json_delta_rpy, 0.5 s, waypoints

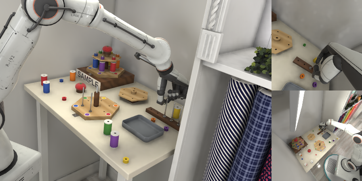R 611 -414 82, 0 0 -100, 91 -42 0, 0, tips 24 51 155, 26 80 157, 9 62 105, -14 57 94, -30 56 85. Camera -412 -619 587, 86 30 -41, 37 -92 12

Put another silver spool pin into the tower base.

{"arm": {"position": {"x": 0.1, "y": -0.3, "z": -4.2}, "rotation": {"roll": -0.1, "pitch": -0.2, "yaw": 0.0}, "thumb": {"thumb_x": 0.9, "thumb_y": 3.6, "thumb_z": -1.6}, "index": {"index_x": 1.0, "index_y": -6.7, "index_z": -2.2}, "middle": {"middle_x": -0.3, "middle_y": 0.3, "middle_z": -0.5}, "ring": {"ring_x": 0.0, "ring_y": 0.0, "ring_z": -1.0}, "little": {"little_x": 0.0, "little_y": 0.1, "little_z": -0.3}}}
